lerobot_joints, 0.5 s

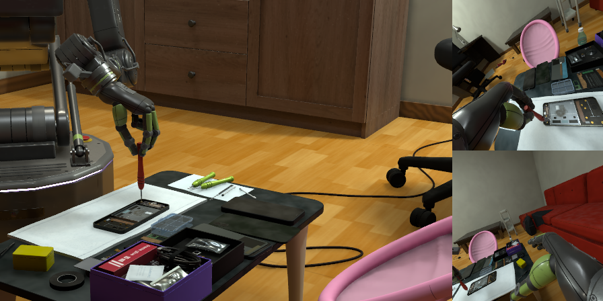R joints 30 38 -24 82 101 -42 1, 579 -169 519, 6 86 -50, 97 6 22, 96, tips 15 -12 123, 21 106 124, 4 106 125, -13 107 122, -28 104 102. L joints 24 7 -22 90 -29 -104 81, 516 256 392, 10 9 -99, -33 -94 -11, 0, tips 14 -41 124, 24 -56 126, 7 -54 125, -11 -43 56, -22 -42 51. Torso joints 13. Camera 1878 70 796, -93 25 -28, 26 97 2
{"right_j1.pos": 29.6, "right_j2.pos": 37.9, "right_j3.pos": -24.5, "right_j4.pos": 81.9, "right_j5.pos": 100.8, "right_j6.pos": -41.6, "right_j7.pos": 1.0, "right_grip.pos": 100, "right_thumb_x.pos": 14.9, "right_thumb_y.pos": -12.0, "right_thumb_z.pos": 123.1, "right_index_x.pos": 21.1, "right_index_y.pos": 105.6, "right_index_z.pos": 124.2, "right_middle_x.pos": 3.9, "right_middle_y.pos": 106.3, "right_middle_z.pos": 125.3, "right_ring_x.pos": -12.5, "right_ring_y.pos": 106.7, "right_ring_z.pos": 121.6, "right_little_x.pos": -28.2, "right_little_y.pos": 104.3, "right_little_z.pos": 102.2, "left_j1.pos": 24.1, "left_j2.pos": 7.3, "left_j3.pos": -21.7, "left_j4.pos": 90.3, "left_j5.pos": -29.3, "left_j6.pos": -103.8, "left_j7.pos": 80.8, "left_grip.pos": 0, "left_thumb_x.pos": 14.2, "left_thumb_y.pos": -40.7, "left_thumb_z.pos": 123.8, "left_index_x.pos": 24.2, "left_index_y.pos": -56.5, "left_index_z.pos": 125.8, "left_middle_x.pos": 6.5, "left_middle_y.pos": -54.5, "left_middle_z.pos": 124.9, "left_ring_x.pos": -10.6, "left_ring_y.pos": -43.4, "left_ring_z.pos": 55.9, "left_little_x.pos": -22.1, "left_little_y.pos": -41.8, "left_little_z.pos": 51.1, "t1.pos": 13.0}

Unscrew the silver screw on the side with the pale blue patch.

{"right_j1.pos": 29.6, "right_j2.pos": 37.8, "right_j3.pos": -24.5, "right_j4.pos": 81.8, "right_j5.pos": 100.8, "right_j6.pos": -41.6, "right_j7.pos": 1.0, "right_grip.pos": 100, "right_thumb_x.pos": 14.9, "right_thumb_y.pos": -12.0, "right_thumb_z.pos": 123.1, "right_index_x.pos": 21.1, "right_index_y.pos": 105.6, "right_index_z.pos": 124.3, "right_middle_x.pos": 3.9, "right_middle_y.pos": 106.3, "right_middle_z.pos": 125.3, "right_ring_x.pos": -12.6, "right_ring_y.pos": 106.7, "right_ring_z.pos": 121.6, "right_little_x.pos": -28.2, "right_little_y.pos": 104.3, "right_little_z.pos": 102.2, "left_j1.pos": 34.1, "left_j2.pos": -2.4, "left_j3.pos": -14.6, "left_j4.pos": 70.5, "left_j5.pos": -38.8, "left_j6.pos": -114.6, "left_j7.pos": 100.8, "left_grip.pos": 0, "left_thumb_x.pos": 16.1, "left_thumb_y.pos": -51.4, "left_thumb_z.pos": 119.9, "left_index_x.pos": 22.5, "left_index_y.pos": -49.8, "left_index_z.pos": 123.3, "left_middle_x.pos": 6.3, "left_middle_y.pos": -49.7, "left_middle_z.pos": 122.9, "left_ring_x.pos": -10.8, "left_ring_y.pos": -43.6, "left_ring_z.pos": 55.5, "left_little_x.pos": -21.6, "left_little_y.pos": -41.8, "left_little_z.pos": 51.1, "t1.pos": 13.0}
